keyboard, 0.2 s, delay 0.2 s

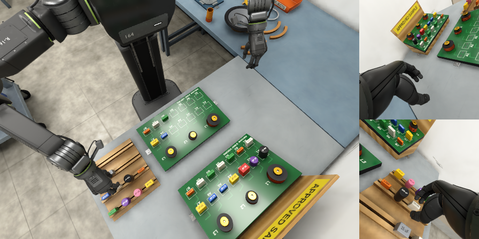R -260 635 -1, 0 100 1, 61 1 -79, 26, tips 13 20 104, 20 58 105, 5 58 105, -9 34 55, -18 32 50. L 271 549 465, -1 100 0, -25 0 97, 39, tips 12 -14 105, 20 -65 106, 5 -65 105, -8 -33 56, -18 -32 50. Base. Camera 702, -2 94 35, 100 2 0

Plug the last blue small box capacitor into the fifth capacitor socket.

R> a6 f12 s8
